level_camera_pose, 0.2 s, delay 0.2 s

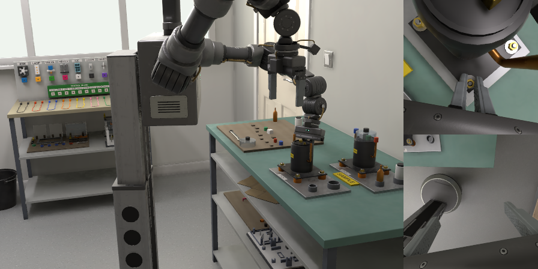R 228 274 1290, 0 100 0, 47 0 -88, 110. L 392 613 1757, -20 94 -28, -81 0 59, 13. Base. Camera 666, -1 28 96, 100 3 0
R557568573500600500547500412110 L598653689480594472419500559013 B500500500

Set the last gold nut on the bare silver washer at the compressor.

R557568572 L598653689470594484451500587027
